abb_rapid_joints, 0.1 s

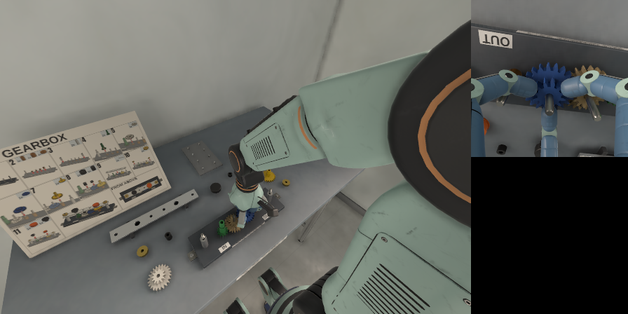R joints 8 -9 138 2 40 -78, 259 -38 41, 0 0 -100, 37 93 0, 28, tips 0 -23 132, 19 11 132, -19 11 132. Torso joints 165. Base. Camera 46 161 569, 58 -43 -69, -60 -80 0
MoveAbsJ [8.1,-9.2,138.4,2.4,39.9,-78.0], vmax, fine, tool0;
g_MoveTo 28.3;
Set_thumb [0.0,-22.7,132.0];
Set_index [19.1,10.7,131.9];
Set_middle [-19.0,10.7,132.0];
Set_torso [164.6];
Set_base [0.0,0.0,0.0];

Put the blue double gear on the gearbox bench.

MoveAbsJ [8.2,-9.7,138.1,2.3,40.7,-77.9], vmax, fine, tool0;
g_MoveTo 13.7;
Set_thumb [0.0,-18.7,130.0];
Set_index [12.1,6.7,127.9];
Set_middle [-12.0,6.7,128.0];
